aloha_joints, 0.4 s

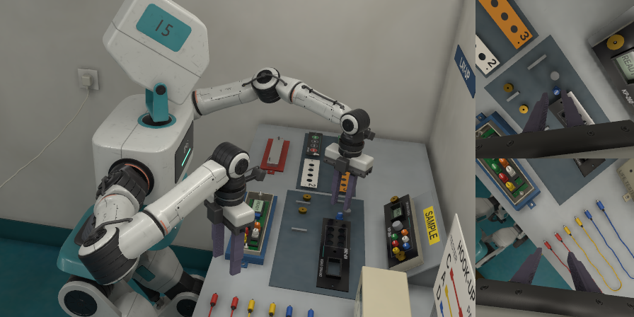R joints 132 73 -100 121 -63 109 9, 321 -324 138, 1 0 -100, 68 -74 0, 60. L joints 114 5 -121 50 127 -86 97, 587 86 61, -1 -1 -100, 87 -49 -1, 30. Torso joints 195. Base. Camera 461 -1283 955, -11 86 -50, 99 16 5
[1.981, 0.092, -2.109, 0.866, 2.211, -1.498, 1.696, 0.23, 2.308, 1.279, -1.739, 2.116, -1.102, 1.909, 0.160, 0.47, 0.195, 0.000, 0.000, 0.000]

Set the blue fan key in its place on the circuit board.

[1.967, 0.076, -2.154, 0.845, 2.229, -1.466, 1.692, 0.23, 2.307, 1.278, -1.739, 2.116, -1.101, 1.909, 0.159, 0.47, 0.195, 0.000, 0.000, 0.000]
